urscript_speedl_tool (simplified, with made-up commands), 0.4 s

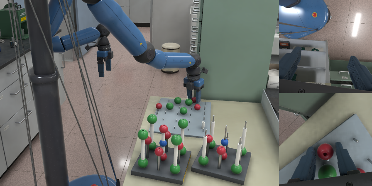R 286 729 1566, 10 99 12, 77 0 -63, 41. L -186 613 1666, 0 100 0, 27 0 96, 94. Base. Camera 761, 0 41 91, 100 0 0

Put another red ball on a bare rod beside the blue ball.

right: speedl(in_tool([-0.001, 0.000, 0.010, 0.00, -0.01, 0.00]), a=5)
right: rq_move(188)
left: speedl(in_tool([0.000, 0.000, 0.000, 0.00, 0.00, 0.00]), a=5)
left: rq_move(0)
set_base([0.000, 0.000, 0.000])
